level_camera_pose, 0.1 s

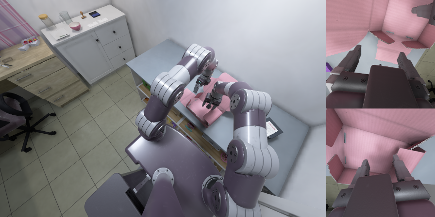R 334 712 374, 5 100 0, 90 -5 -44, 61. L 279 667 512, 3 100 2, -74 3 -67, 94. Base. Camera 794, 0 89 45, 100 0 0
R583678344505600500590495456061 L570667378503600502426503433094 B500500500

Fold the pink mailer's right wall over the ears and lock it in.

R584679344503600501590498456061
